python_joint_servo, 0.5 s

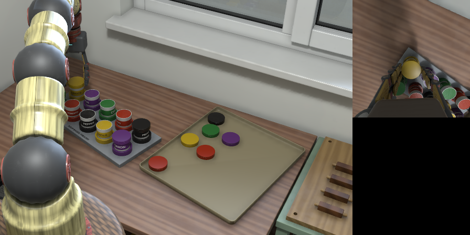R joints -50 63 13 40 0 63 11, 551 633 91, -1 -1 -100, 64 -77 0, 57. Torso joints 282. Base. Camera -318 -705 1117, 57 56 -60, 71 -70 2
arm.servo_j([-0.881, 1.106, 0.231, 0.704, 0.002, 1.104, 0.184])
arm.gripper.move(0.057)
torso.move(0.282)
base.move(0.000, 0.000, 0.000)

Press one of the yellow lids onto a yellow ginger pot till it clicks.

arm.servo_j([-0.881, 1.111, 0.230, 0.701, 0.003, 1.103, 0.184])
arm.gripper.move(0.048)
